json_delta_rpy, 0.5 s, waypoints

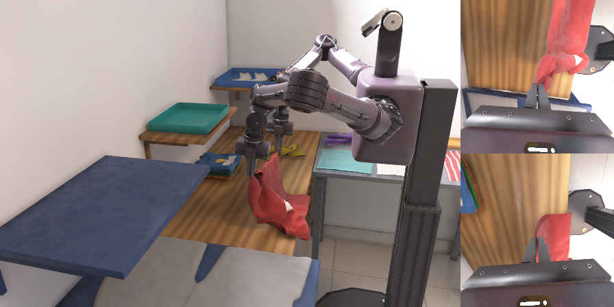R 431 -154 992, 5 7 -100, -100 1 -5, 5. L 469 171 1033, 11 -10 -99, -99 -1 -11, 3. Base. Camera 161 1365 1624, 28 -88 -39, -96 -29 -3

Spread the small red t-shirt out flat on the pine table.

{"right": {"position": {"x": 37.0, "y": -1.0, "z": -35.4}, "rotation": {"roll": 0.0, "pitch": -3.7, "yaw": -0.4}, "grip": 0.06}, "left": {"position": {"x": 45.8, "y": 1.7, "z": -41.7}, "rotation": {"roll": -0.5, "pitch": -5.8, "yaw": 0.6}, "grip": 0.04}, "base": {"forward": -0.2, "left": 0.2, "turn_left": 0.0}}
